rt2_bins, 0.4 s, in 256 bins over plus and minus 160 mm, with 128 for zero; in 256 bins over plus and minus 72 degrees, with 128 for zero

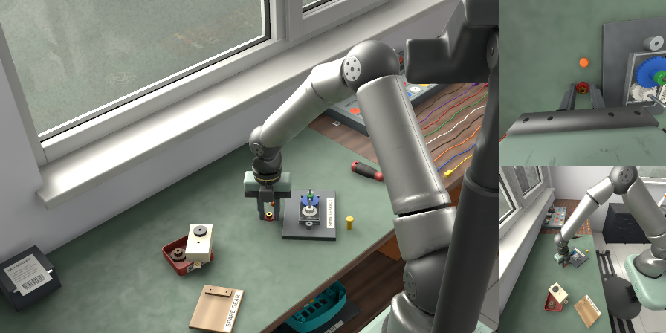R 556 -79 12, 0 0 -100, -73 -68 0, 26. Base. Camera -283 645 1026, 62 -49 -61, -66 -75 -6

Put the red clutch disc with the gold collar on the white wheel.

0 127 128 134 128 128 128 210 128 128 128
